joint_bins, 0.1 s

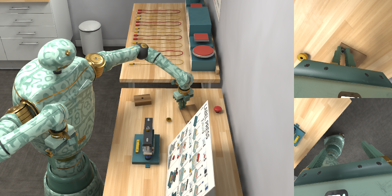R joints 125 64 -85 124 -115 137 -167, 359 -278 1143, 0 0 -100, 0 -100 0, 110. L joints 76 77 -90 77 112 -85 -3, 413 577 821, -9 5 -100, 48 88 0, 15. Torso joints 300. Base. Camera 1171 -887 2147, -45 65 -61, 84 55 -3

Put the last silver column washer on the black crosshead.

128 128 128 128 128 128 128 255 128 128 128 128 128 128 128 26 128 128 128 128
